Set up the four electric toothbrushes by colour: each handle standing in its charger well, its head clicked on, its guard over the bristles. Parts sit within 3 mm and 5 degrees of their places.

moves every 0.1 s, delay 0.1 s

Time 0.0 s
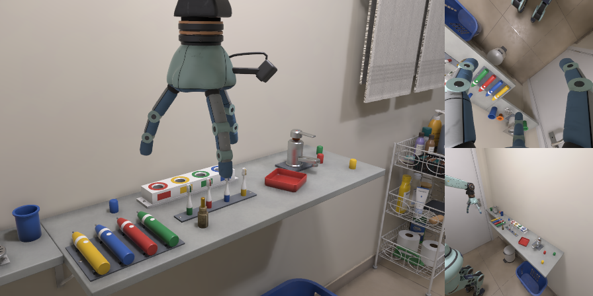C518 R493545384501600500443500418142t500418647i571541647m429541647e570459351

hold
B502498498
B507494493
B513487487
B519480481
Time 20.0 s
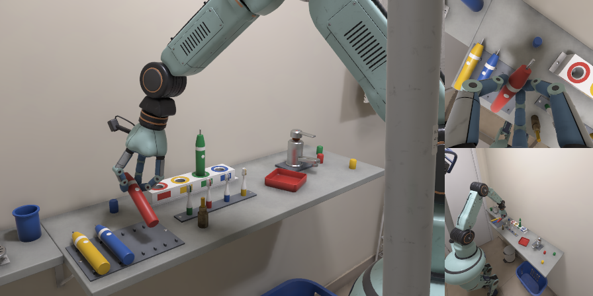C518 R453590454469595504571520567019t500472646i509509642m491508642e535478424

R506484515511500514500
R506485516512500513500
R506485517512500513500
R505485516513501512500
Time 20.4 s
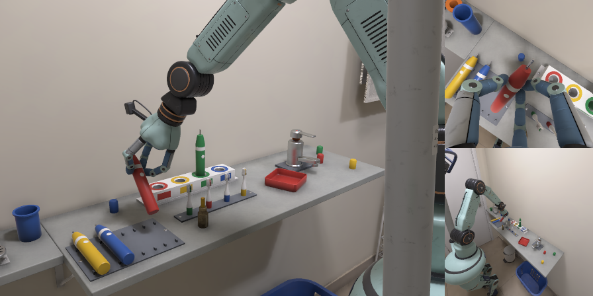C518 R454583461450584519566523571019t500472646i510508642m491508642e544472421

R506485517514502512500
R506486517514501511500
R506487519514501511500
R506487519514502511500t500525488i502484497m496485497
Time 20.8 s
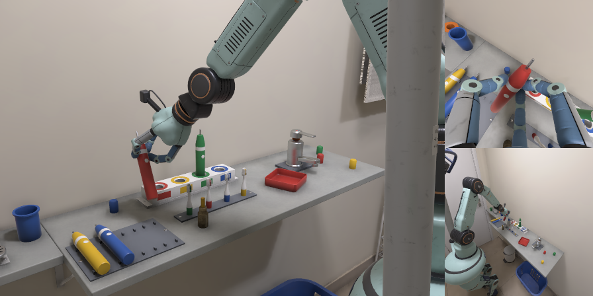C518 R456576468438570534564521574019t500472646i510508642m491508642e549468420

R506487519514502510500
R506488519515502509500
R505490519516503509500
R505492520516504508500
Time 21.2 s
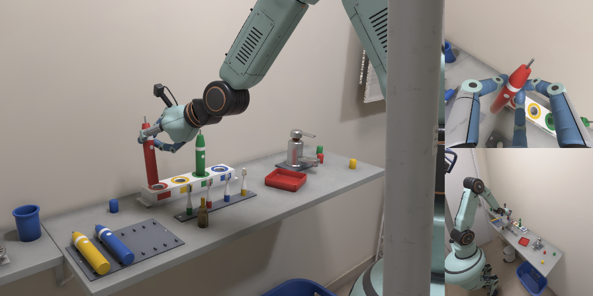C518 R458570478428548550563514577020t500472646i510509642m491508642e549469421

R505497520515504507500
R505502517514503506500
R504509513511502504500
R503514508508502503500
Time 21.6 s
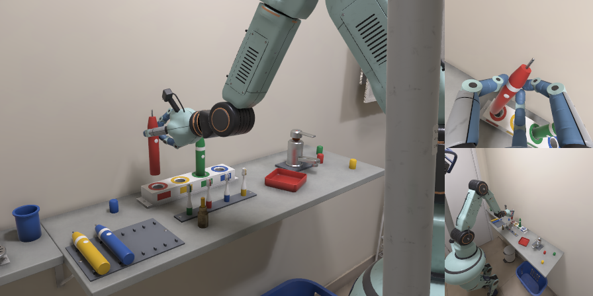C518 R460569486427528562565504576020t500472646i510509642m491508642e544473426

R502514504
R501510502
R500505501501500500500
R500502500
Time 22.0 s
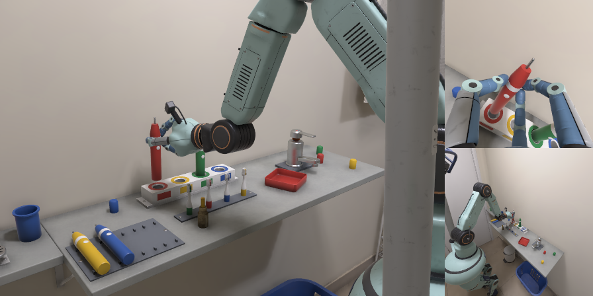C518 R461574488427524564566502575020t500472646i510509642m491508642e538479430

hold
hold
hold
R501502500500501500500
R501504500500502501500
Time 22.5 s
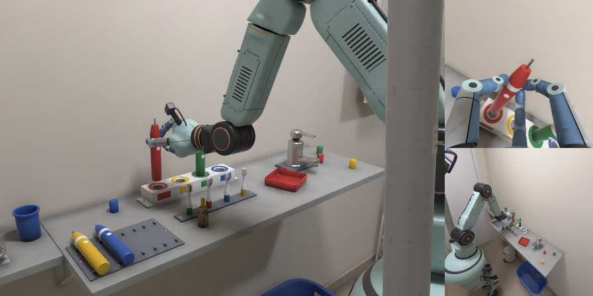C518 R461574488427523564566501575020t500472646i510509642m491508642e538479431

R501507499500502501500
R501509499501502500500
R501512500501502500500
R500515500
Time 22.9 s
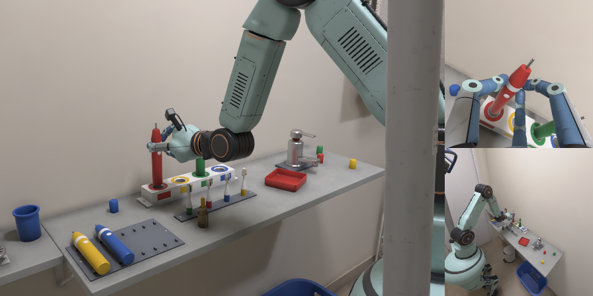C518 R462578488429522567569501573020t500472646i510509642m491508642e535482431

R500518500500501500500
R500519500
R500516499
R500510500
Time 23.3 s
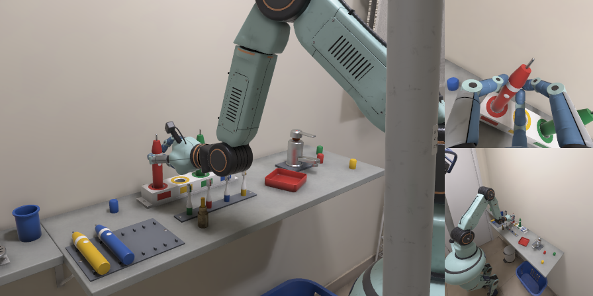C518 R462585488430522568569501572020t500472646i510509642m491508642e530487434

R500505500
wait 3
Rt500514494i499494498m499495499
Rt500501500i499500500m500500501
Rt500498500i502501500m498501500
Rt500496500i504501500m496502500
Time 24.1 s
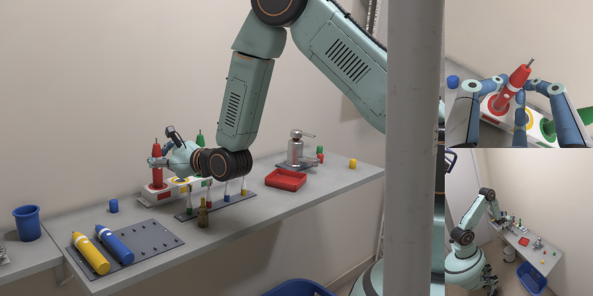C518 R461587488430522568569501572021t500471646i510510642m491509642e529489435

Rt500494500i512505502m487505502
Rt500494500i516506503m484506504
Rt500498500i513505503
Rt500503500m492503502
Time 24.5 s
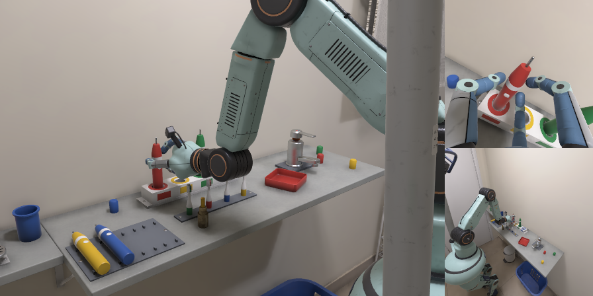C518 R462587488430522568569501572039t500465646i520513644m481513644e529489435

Ri503501501m496501501
hold
Ri501500501
hold
hold
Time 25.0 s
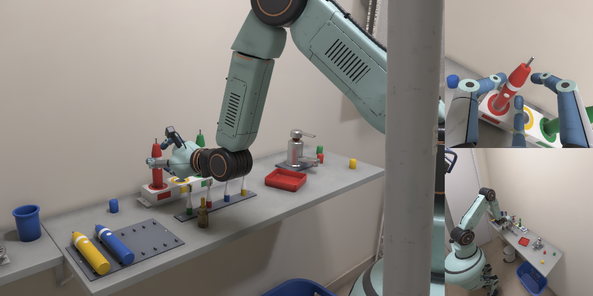C518 R462587488430522568569501572048t500468646i528516647m473516646e529489435

R503498495t500498500i502501500m497501501
R507495489499500500500
R509490483497499499500
R510487480494499498500m499501500
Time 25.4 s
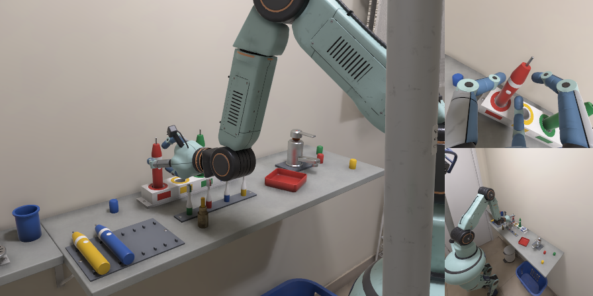C518 R464586485430523567569502572052t500466646i529517647m471517647e529488434

R507487479490498498500
R502488480486497497500
R497490480484497495500
R494492480483497494500
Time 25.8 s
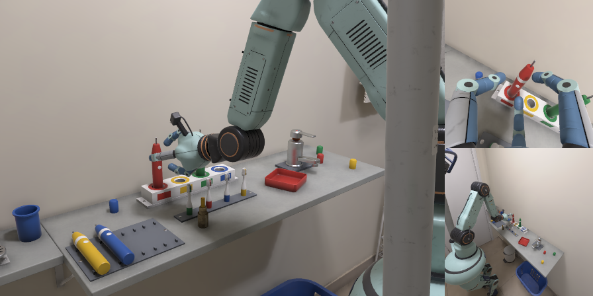C518 R466580475429537560567511573053t500466646i530517647m470517647e538477427

R491495480483496494500
R489498480483496493500
R488500481483496492500
R487501481484497491500
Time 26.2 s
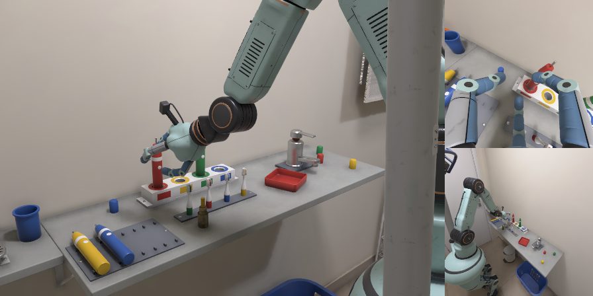C518 R462579466431558544565522573053t500466646i530517647m470517647e547469420

R487503482485497490500
R486503482485497490500
R487504483485497489500
R487505483486498488500
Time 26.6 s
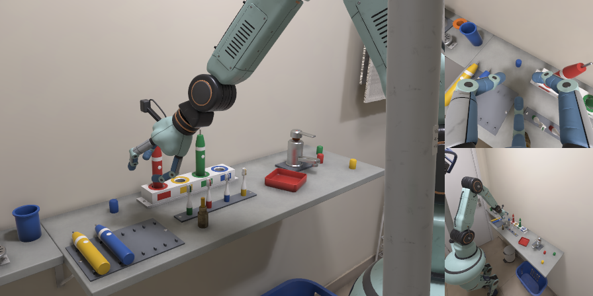C518 R457581458440576527566528570053t500466646i530517647m470517647e548468418

R485506482487498488500
R484506482487498487500
R485507483488498486500
R486508484488498485500
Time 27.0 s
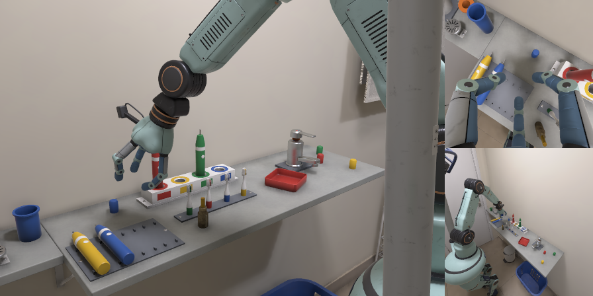C518 R451584450456589510570527566053t500466646i530517647m470517647e543471419

R486509485489498485500
R486509485490498485500
R486511485491499484500
R487512486492499484500
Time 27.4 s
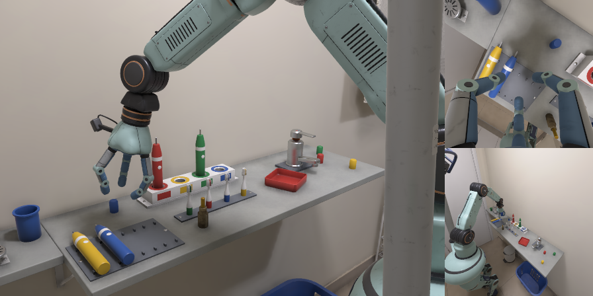C518 R446588442479598495574520564053t500466646i530517647m470517647e531480421

R487514488493499484500
R489516490494500484500
R493518492496501486500
R495518493497500489500
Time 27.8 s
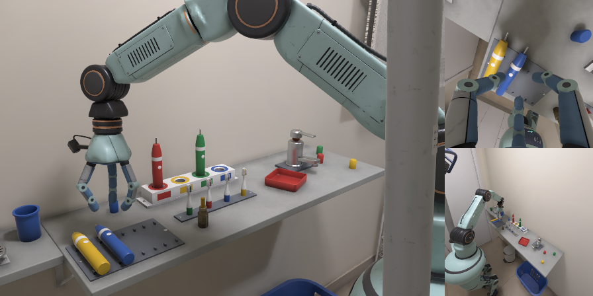C518 R442595437503599486577506563053t500466646i530517647m470517647e517494422

R497515496498500493500
R499511499499500496500
R500506500
hold
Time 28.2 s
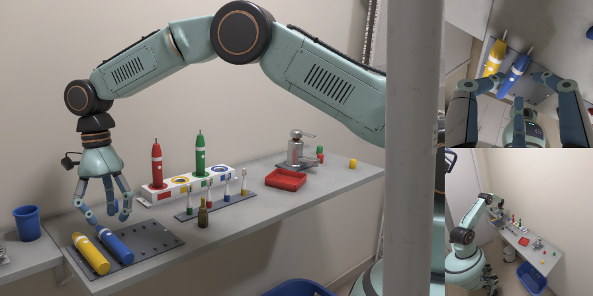C518 R441600435513598484578500563053t500466646i530517647m470517647e510505423

hold
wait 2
R500505500
R499511500
R499518500
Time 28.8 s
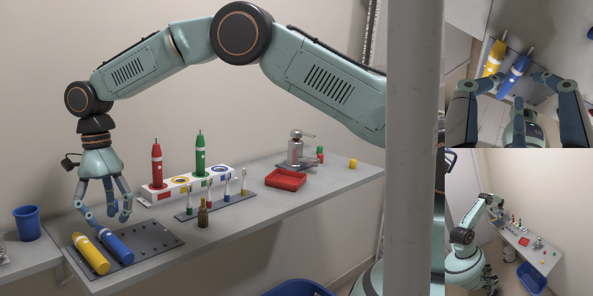C518 R441602435513598484578500563053t500466646i530517647m470517647e510506423

R500521500i499500500m501500500
R500517500t500506499i492495498m508495498
R500511500t500503500i498499500m503498500
R500505500t500508498i490494497m510494497
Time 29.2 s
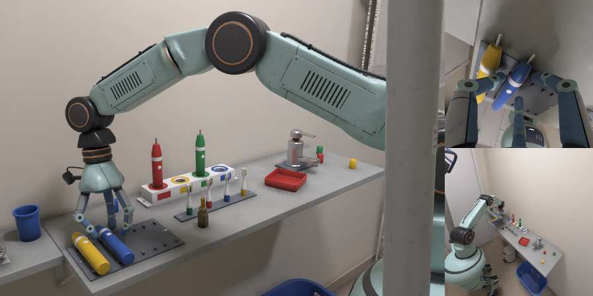C518 R441609435513598484578500563052t500466646i529517647m471517647e508510423

Rt500499501i502501501m498501501
Rt500498501
Rt500498501i493496501m507496501
Rt500503499i496498499m504498499
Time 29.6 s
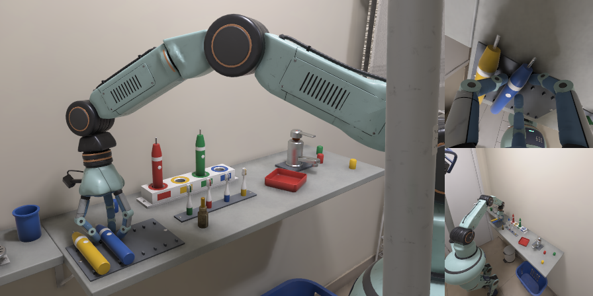C518 R441611435513598484578500563043t500470647i525514646m475514646e508510424

Rt500511497i488493495m513493495
Rt500520493i481489489m519489489
Rt500522491i477486486m522486486
Ri481486488m516487490
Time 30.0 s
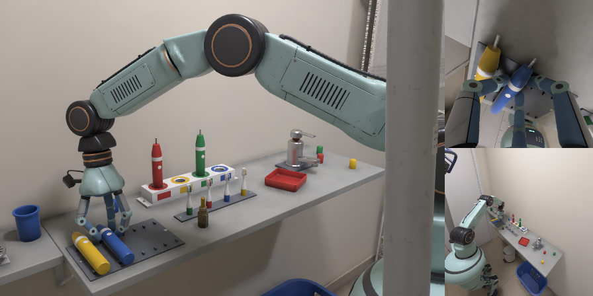C518 R441611435513598484578500563026t500474646i516512644m486511643e508510424

Rt500523490i490486493m509487494
Ri494486495m505487496
Ri495485494m504486495
hold
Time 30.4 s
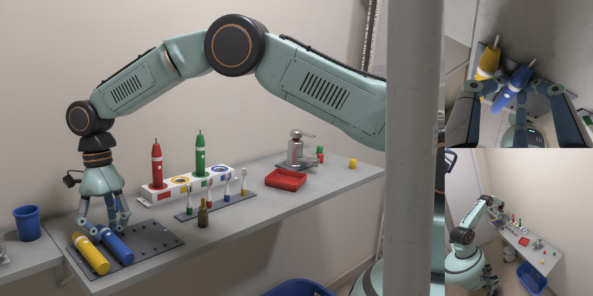C518 R441611435513598484578500563018t500474646i508510642m494510641e508510424

Ri495484493m503485494
R500497500
R500491500i496484494m501484495
R501481501502499502500
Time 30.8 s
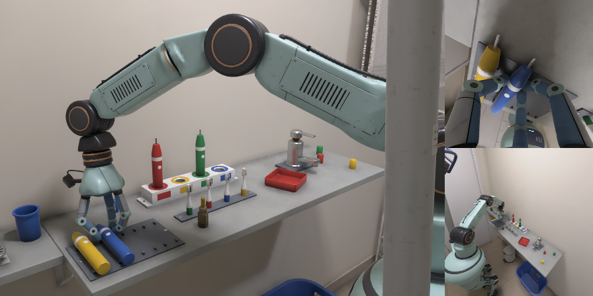C518 R441611435513598484578500563018t500473646i508510642m494510641e508510423

R503472502504498506500t500524489i497484495m500484496
R507465505506497509500
R511463509508496511500t500525488i499484495m500484496
R515465513509496513500
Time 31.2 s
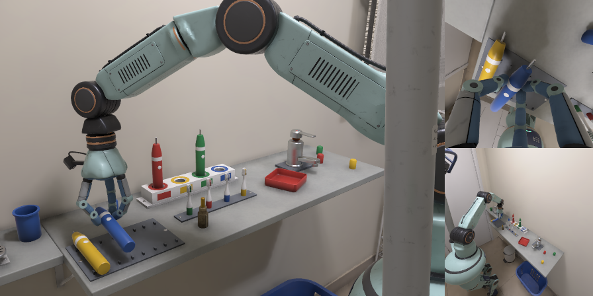C518 R441601436507599488576502565018t500473646i508509642m493509642e514498422

R519467517510497514500i500483496m499484496
R523470520511497513500
R525473522511497513500i501483496m497483496
R526476525511498514500
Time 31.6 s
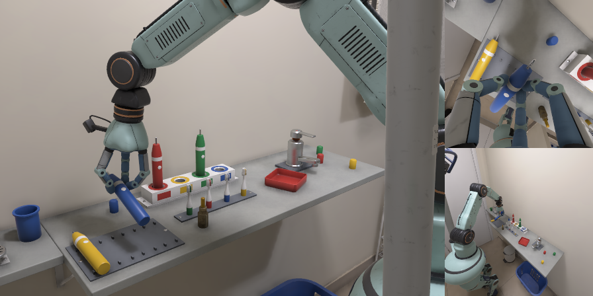C518 R449585444484599504571509570018t500473646i508509642m493509642e531479419

R528478527511498513500
R530480529512498513500
R530482530512499513500
R531484531513500513500
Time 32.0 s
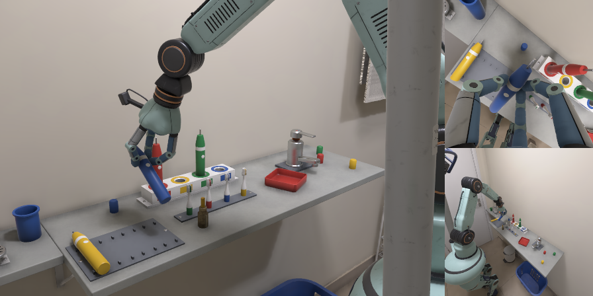C518 R460575457463591519566512574018t500472647i508509642m492509642e549467417

R532485533513500512500t500526487
R532487534513500511500
R532488536513501511500
R533489537513501511500
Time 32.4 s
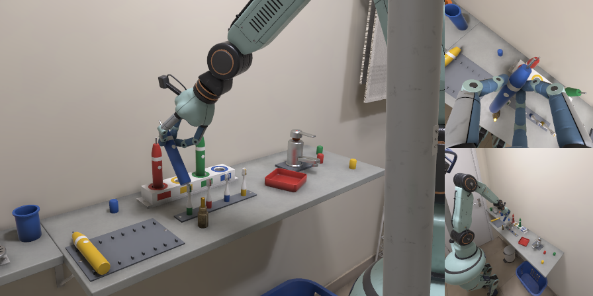C518 R473568472446577534563510577018t500472646i508509642m492509642e562462415

R534491539513501511500i501483496m496484497
R533492540514502510500
R532494541514502509500
R530497542514502509500
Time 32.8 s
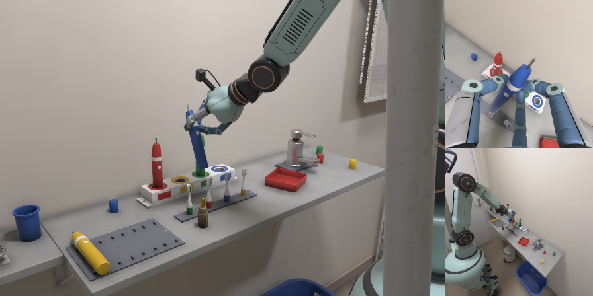C518 R487563489435558549563506577018t500472646i508509642m492508642e567461417

R529501544513502510500
R525506543512501510500
R520512541512500509500
R513517535510499508500
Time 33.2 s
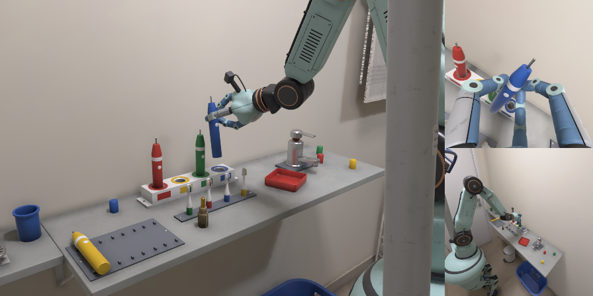C518 R498563508428538559564502577018t500472646i508509642m492508642e565466429

R507522526507499506500
R503521515504499504500
R501516506502500502500
R501509501
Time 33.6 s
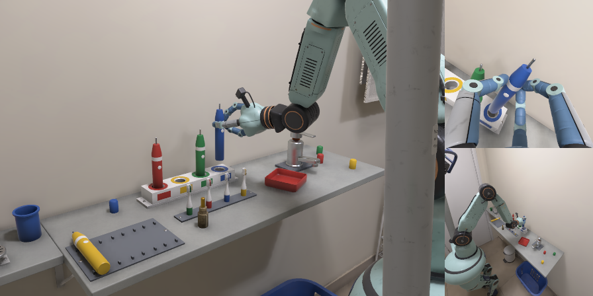C518 R502572520424524560562500578018t500472646i508509642m492508642e562477447

R500504500
hold
hold
hold
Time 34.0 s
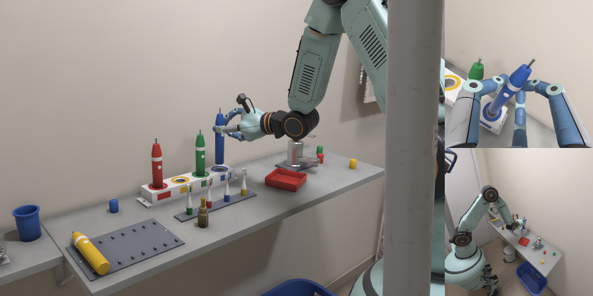C518 R502574521424524561563500578018t500472646i508509642m492508642e561479449

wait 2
R500502500501500501500
R500504499501501501500
R501506499501502500500
R501508499502502500500
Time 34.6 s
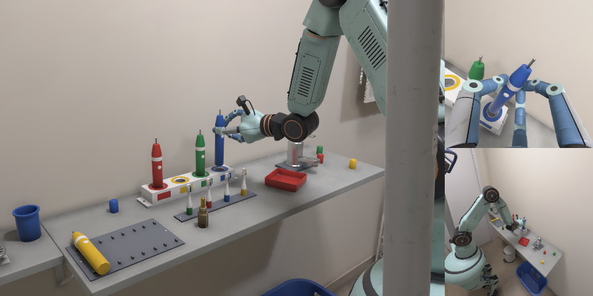C518 R502575521425522562564499577018t500472646i508509642m492508642e560480450

R501512499
R500515500501501500500
R500517500
R500519500
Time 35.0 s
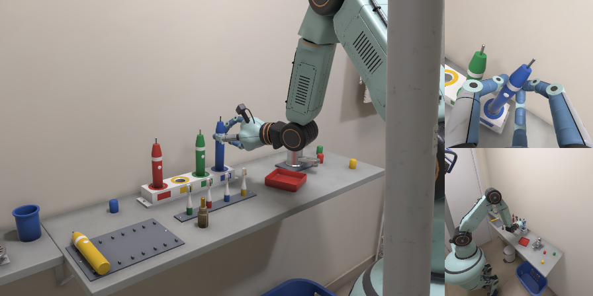C518 R502581520426521564565498576018t500472646i508509642m492508642e558484453

R500515500
R500511500
hold
hold
